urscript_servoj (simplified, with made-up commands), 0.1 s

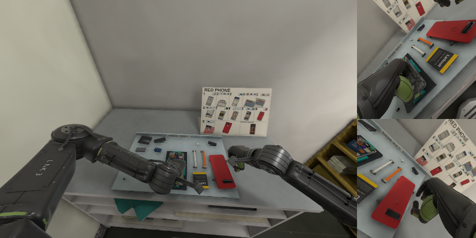R joints 34 56 -40 131 40 -82 48, 425 -215 71, 1 1 -100, 99 14 1, 5, tips 17 33 106, 18 61 108, 6 44 75, -10 40 66, -21 39 60. L joints 81 26 -108 129 33 -82 98, 368 21 25, 0 1 -100, -97 25 0, 0, tips 18 -35 106, 19 -55 107, 7 -44 69, -10 -41 61, -21 -40 56. Torso joints 377. Base. Camera 108 5 559, 79 6 -61, 7 -100 0
right: servoj([0.5939, 0.9826, -0.7012, 2.2859, 0.6959, -1.4229, 0.8407])
right: rq_move(242)
right: set_thumb([0.017, 0.033, 0.106])
right: set_index([0.018, 0.061, 0.108])
right: set_middle([0.006, 0.044, 0.075])
right: set_ring([-0.010, 0.040, 0.066])
right: set_little([-0.021, 0.039, 0.060])
left: servoj([1.4195, 0.4550, -1.8764, 2.2474, 0.5724, -1.4341, 1.7084])
left: rq_move(255)
left: set_thumb([0.018, -0.035, 0.106])
left: set_index([0.019, -0.055, 0.107])
left: set_middle([0.007, -0.044, 0.069])
left: set_ring([-0.010, -0.041, 0.061])
left: set_little([-0.021, -0.040, 0.056])
set_torso([0.377])
set_base([0.000, 0.000, 0.0000])

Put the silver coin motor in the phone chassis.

right: set_thumb([0.018, 0.033, 0.106])
right: set_index([0.018, 0.062, 0.108])
right: set_middle([0.006, 0.044, 0.074])
right: set_little([-0.022, 0.039, 0.059])
left: servoj([1.4187, 0.4547, -1.8767, 2.2463, 0.5719, -1.4335, 1.7083])
left: set_thumb([0.018, -0.036, 0.105])
left: set_index([0.019, -0.054, 0.107])
set_base([0.000, 0.000, -0.0005])
